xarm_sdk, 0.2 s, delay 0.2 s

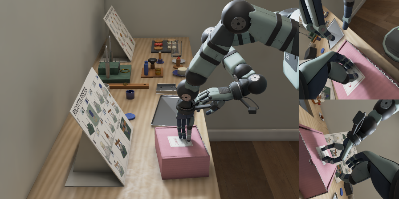R 413 -3 1017, 57 -21 -79, 81 31 50, 30, tips 12 18 104, 18 61 105, 3 60 105, -10 61 102. L 470 57 944, -2 24 -97, -11 96 24, 25, tips 12 -21 104, 18 -58 105, 3 -58 105, -11 -58 103. Base. Camera 551 1380 1638, 3 -92 -39, -100 -3 -2
right.set_servo_cartesian([412.6, -3.5, 1016.6, 147.6, 20.3, 98.7])
right.set_gripper_position(313)
right.move_thumb(12.5, 18.4, 104.2)
right.move_index(18.0, 60.9, 105.0)
right.move_middle(3.5, 60.4, 105.2)
right.move_ring(-10.5, 61.0, 102.0)
left.set_servo_cartesian([469.7, 57.1, 944.3, 166.1, 0.4, -173.8])
left.set_gripper_position(260)
left.move_thumb(12.0, -20.6, 104.3)
left.move_index(17.7, -57.9, 105.2)
left.move_middle(3.4, -57.7, 105.3)
left.move_ring(-10.7, -57.7, 102.5)
base.move(0.0, 0.0, 0.0)

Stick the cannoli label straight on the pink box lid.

right.set_servo_cartesian([413.0, -2.7, 1016.5, 147.7, 20.4, 98.6])
right.set_gripper_position(316)
right.move_thumb(12.6, 18.3, 104.3)
right.move_index(18.1, 60.9, 105.0)
right.move_middle(3.5, 60.5, 105.2)
right.move_ring(-10.5, 61.1, 102.0)
left.set_servo_cartesian([465.3, 91.2, 940.5, 165.6, 0.2, -173.8])
left.set_gripper_position(271)
left.move_thumb(12.2, -20.6, 104.3)
left.move_index(17.8, -59.3, 105.1)
left.move_middle(3.4, -58.1, 105.5)
left.move_ring(-10.7, -57.8, 102.5)
